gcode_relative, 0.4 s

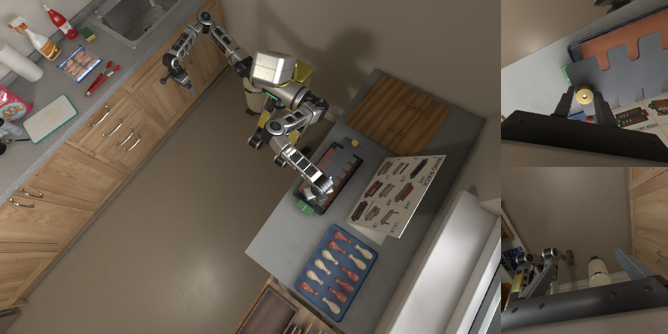R 308 -458 178, 0 0 -100, 0 -100 0, 110. L 377 447 166, -1 0 -100, -83 56 1, 37. Base. Camera 679 444 1281, -20 -27 -94, -63 77 -9

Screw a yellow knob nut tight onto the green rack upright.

T2 G91 G1 X-0.6 Y0.2 Z-0.1 A0.1 B-0.4 C51.3 S36.6
